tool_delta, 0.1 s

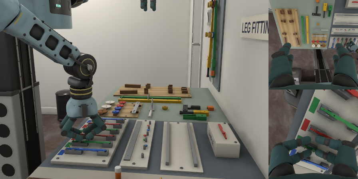R -150 306 688, -3 100 9, 94 0 34, 8, tips 19 -12 109, 19 12 109, -19 12 109, -19 -12 109. L 59 -93 1083, 0 100 0, -13 0 -99, 112, tips 19 66 131, 19 -66 131, -19 -66 131, -19 66 131. Base. Camera 316, 0 23 97, 100 1 0

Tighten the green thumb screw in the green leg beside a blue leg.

R498492497504500452501t500500500i500500500m500500500r500500500 L500500500 B500500500
